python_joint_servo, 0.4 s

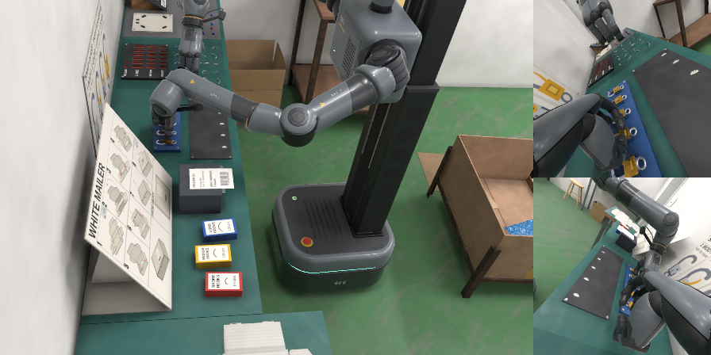R joints 78 69 -86 86 -51 51 122, 571 -123 101, 0 -1 -100, 24 97 -1, 4, tips 17 32 107, 25 61 109, 6 44 75, -13 40 67. L joints 61 35 -48 68 92 -70 -50, 668 84 20, 0 2 -100, -14 99 2, 0, tips 17 -36 107, 25 -57 109, 6 -45 63, -13 -42 57. Torso joints 547. Camera 687 1324 1040, -20 -69 -69, -98 17 11
right.servo_j([1.363, 1.197, -1.492, 1.510, -0.892, 0.896, 2.128])
right.gripper.move(0.004)
right.move_thumb(0.017, 0.032, 0.107)
right.move_index(0.025, 0.061, 0.109)
right.move_middle(0.006, 0.044, 0.075)
right.move_ring(-0.013, 0.040, 0.067)
left.servo_j([1.060, 0.619, -0.838, 1.180, 1.602, -1.224, -0.864])
left.gripper.move(0.000)
left.move_thumb(0.017, -0.036, 0.107)
left.move_index(0.025, -0.057, 0.109)
left.move_middle(0.006, -0.045, 0.063)
left.move_ring(-0.013, -0.042, 0.057)
torso.move(0.547)

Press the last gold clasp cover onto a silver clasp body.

right.servo_j([1.362, 1.190, -1.493, 1.498, -0.889, 0.900, 2.124])
right.move_thumb(0.017, 0.031, 0.107)
right.move_middle(0.006, 0.043, 0.075)
right.move_ring(-0.013, 0.040, 0.066)
left.servo_j([1.064, 0.608, -0.866, 1.144, 1.620, -1.200, -0.892])
left.move_thumb(0.019, -0.041, 0.104)
left.move_index(0.025, -0.052, 0.106)
left.move_middle(0.006, -0.045, 0.064)
